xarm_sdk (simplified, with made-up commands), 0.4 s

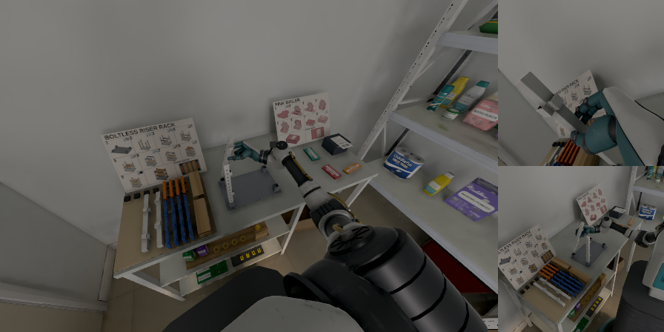R 570 -265 224, 19 97 -15, 96 -16 22, 14, tips 15 31 124, 25 60 126, 6 61 125, -10 43 56, -22 42 51. Base. Camera 60 -49 712, 60 -37 -71, -53 -85 0
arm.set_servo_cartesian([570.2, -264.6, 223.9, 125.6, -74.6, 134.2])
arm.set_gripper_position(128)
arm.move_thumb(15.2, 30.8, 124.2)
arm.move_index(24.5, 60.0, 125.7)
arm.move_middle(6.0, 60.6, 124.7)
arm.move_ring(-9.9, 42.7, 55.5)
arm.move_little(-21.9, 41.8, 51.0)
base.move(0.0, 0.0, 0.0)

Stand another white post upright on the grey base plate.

arm.set_servo_cartesian([574.7, -259.0, 202.4, 122.9, -75.6, 136.2])
arm.set_gripper_position(1)
arm.move_thumb(18.3, 53.9, 116.2)
arm.move_index(21.8, 48.0, 121.2)
arm.move_middle(5.5, 51.1, 120.2)
arm.move_ring(-10.0, 42.6, 55.6)
arm.move_little(-21.3, 41.3, 51.4)
